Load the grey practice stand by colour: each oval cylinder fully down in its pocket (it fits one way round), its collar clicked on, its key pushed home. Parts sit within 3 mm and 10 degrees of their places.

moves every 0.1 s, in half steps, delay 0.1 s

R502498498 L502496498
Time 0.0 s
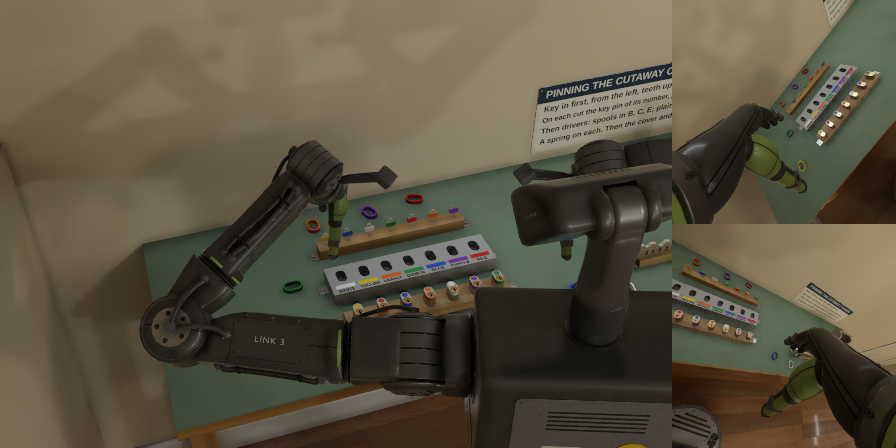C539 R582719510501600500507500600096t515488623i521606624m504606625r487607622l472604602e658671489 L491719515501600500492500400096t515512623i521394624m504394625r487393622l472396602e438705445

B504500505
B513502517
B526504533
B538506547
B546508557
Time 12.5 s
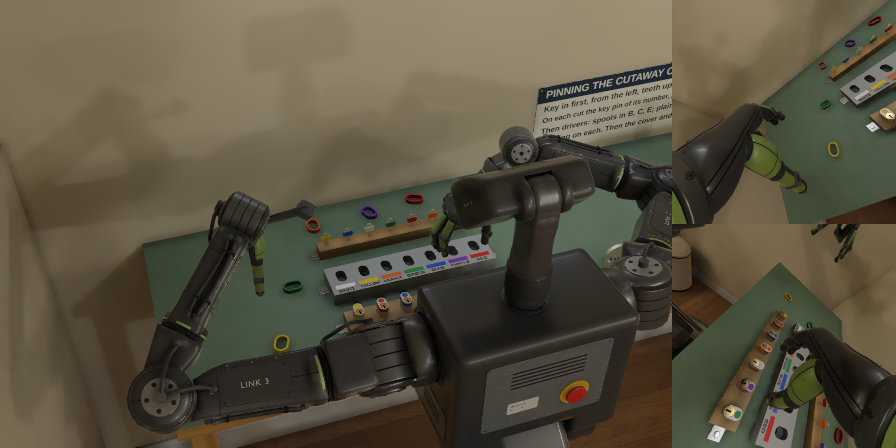C539 R547770557500600500404500470067t515506624i524586626m506589625r490540567l478539560e642741560 L453744521501600500529500404096t515512623i524395624m506394625r490460566l479461559e429730436

R433540459t500513500i500489500m500488500
R451540469500498500500t500511500i500488500m500488500
R471540479t500510500i500494500m500488500
R486540490t500507500i500494500m500495500
R497540495t500502500m500496500
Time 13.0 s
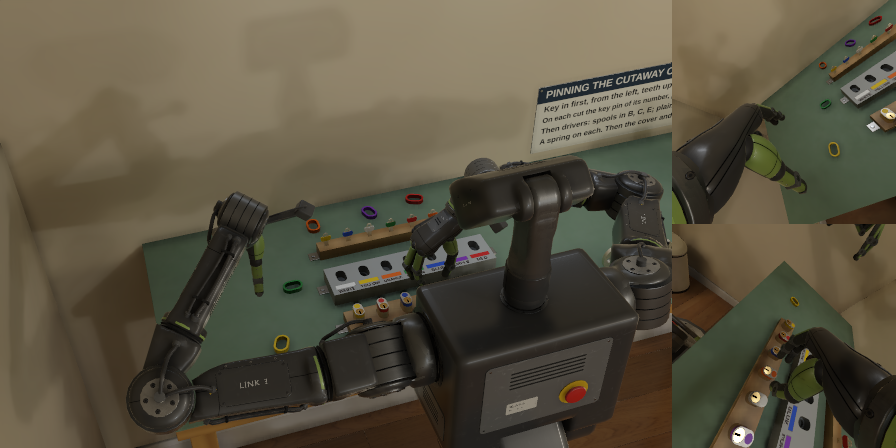C539 R534781550501600500405500470034t515522624i524572626m506571625r490540567l478539560e631747563 L453744521501600500529500404096t515512623i524395624m506394625r490460566l479461559e429730436

R501524498t500499500m500499500
Rt500508499i499495499m500494499r500500498l501500499
Rt500501500i500499500m500499500r500500499l501500500
R502498499t500501500i500501500
Rr500500501
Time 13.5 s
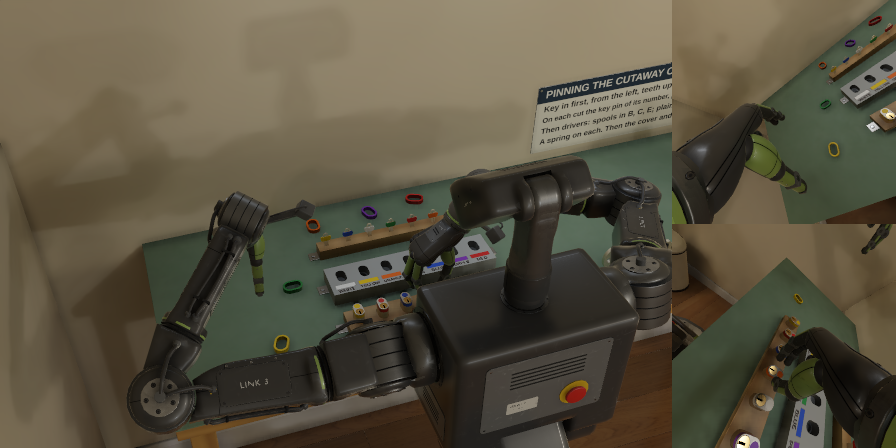C539 R534785549500600500405500470028t515525624i524568626m506569625r490540566l479539560e631748563 L453744521501600500529500404096t515512623i524395624m506394625r490460566l479461559e429730436

hold
R504498499
R504496499
hold
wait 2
R502510501
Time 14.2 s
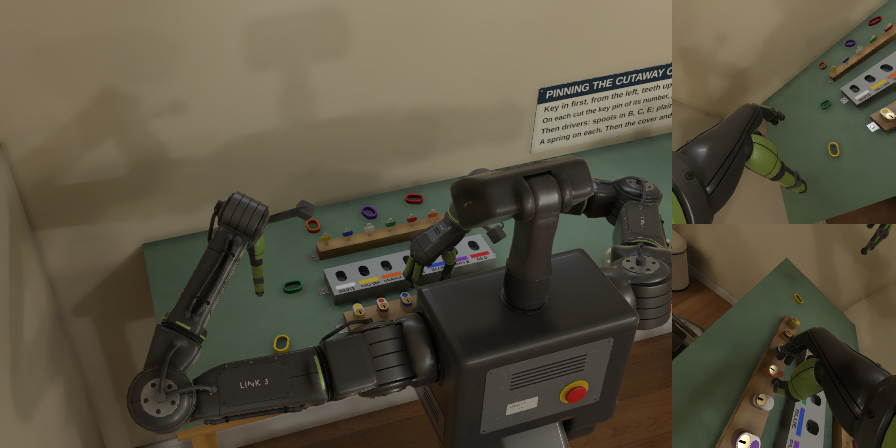C539 R534784549500600500405500470029t515525624i524569626m506569625r490540566l479539560e632748563 L453744521501600500529500404096t515512623i524395624m506394625r490460566l479461559e429730436

R502520501
R502526501
R500522500
R500512500
hold
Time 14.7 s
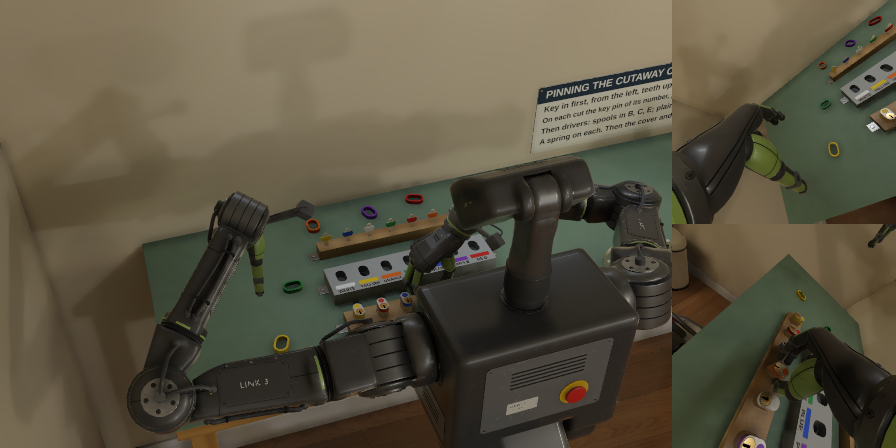C539 R534790550500600500405500470029t515525624i524569626m506569625r490540566l479539560e632751562 L453744521501600500529500404096t515512623i524395624m506394625r490460566l479461559e429730436

R502500499
Rt500506500i500493500m500494500
Rt500502500i500498500m500499500
Rt500508499i499496499m500496499r500500498l500500499
Rt501514496i499493498m500494497r500500497l500500497
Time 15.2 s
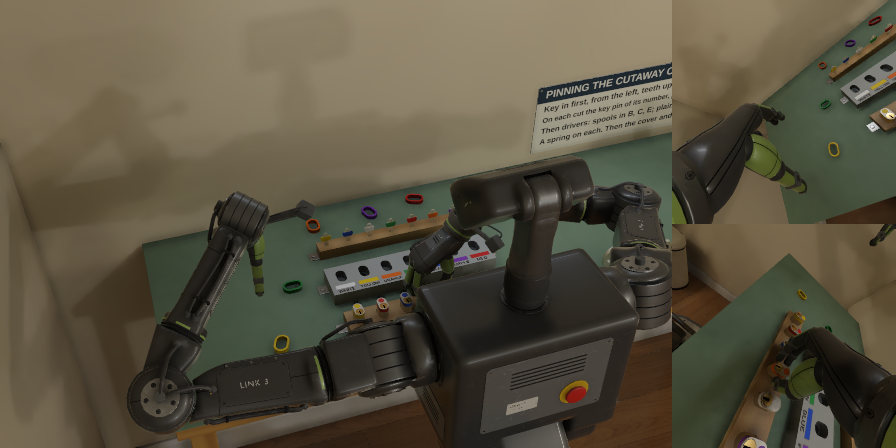C539 R534790550500600500405500470022t515529624i524565625m506566625r490540566l479539560e632751562 L453744521501600500529500404096t515512623i524395624m506394625r490460566l479461559e429730436

R502498501t500504500i500495500m500495500r499500500l499500500
Rt500497501i501501501m500501501l500500501
Rt500504499i500499499m500499499r500500501l500500501
Rt501512496i499496498m500496498r500500497l501500497
Rt501515495i499494498m500493497
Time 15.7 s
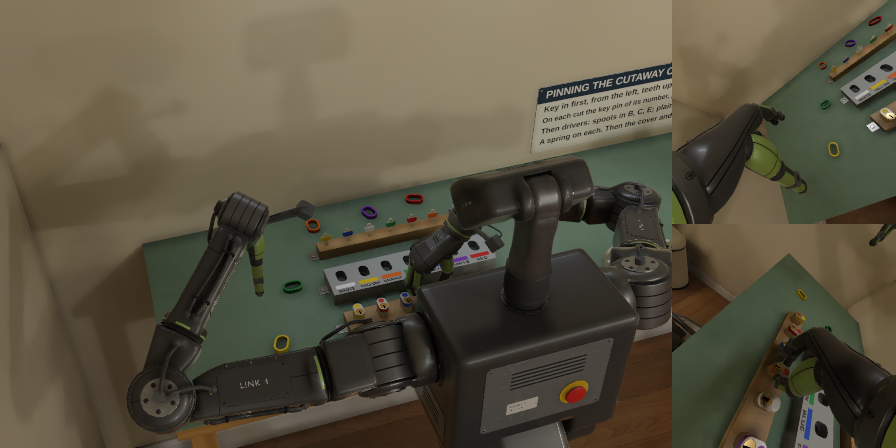C539 R534790550500600500405500470016t515532624i524563625m506564625r490540565l479539559e632751562 L453744521501600500529500404096t515512623i524395624m506394625r490460566l479461559e429730436

Rt501513496i499494498r500500497
Rt501513496i499492498m500493498r500500497l501501498
Rl501501498
Rr500500497l500501498
R502492499m499493497r500501497l500500498
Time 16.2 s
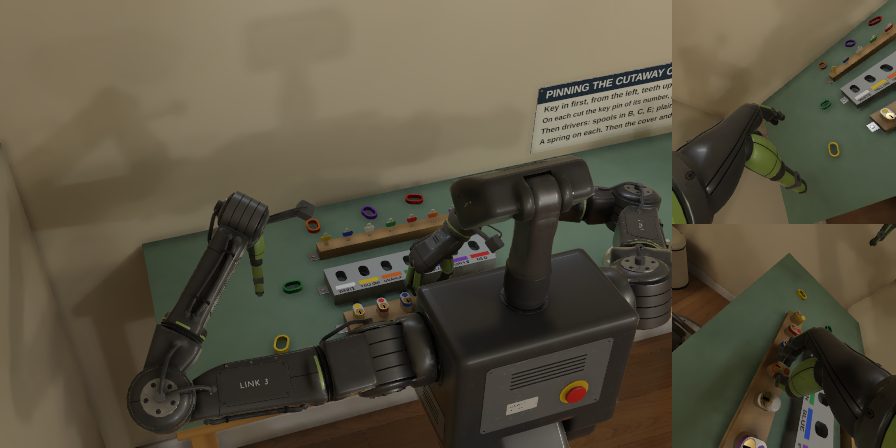C539 R534790550500600500405500470014t515533623i524563625m507563625r490540560l479540554e632751562 L453744521501600500529500404096t515512623i524395624m506394625r490460566l479461559e429730436

R502468499
R499440504r500501498l500501498
R486426519e478458512
R470434537e462460516 Le500498500
R452456561i499493498r500501499l500501499e445474515
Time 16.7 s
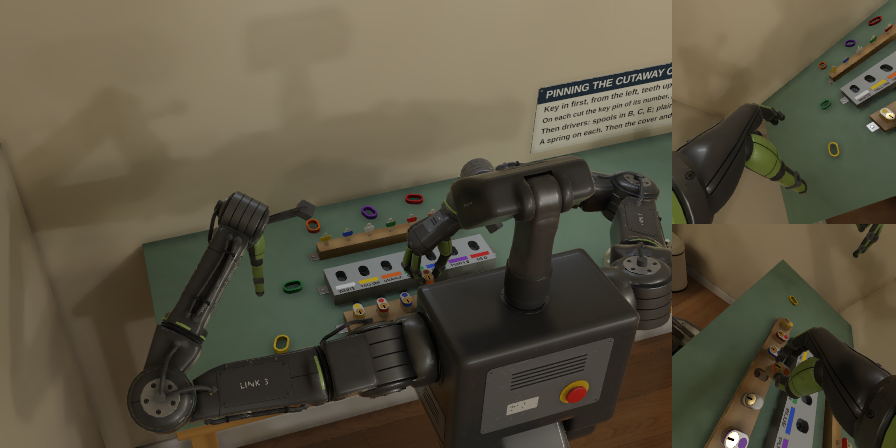C539 R531777554500600500405500470014t515533623i524562625m506563624r490541557l478541552e627744565 L453744521501600500529500404096t515512623i524395624m506394625r490460566l479461559e429731437

R441482576
R438498580
R445504571r499501499
R462514551
R478524531
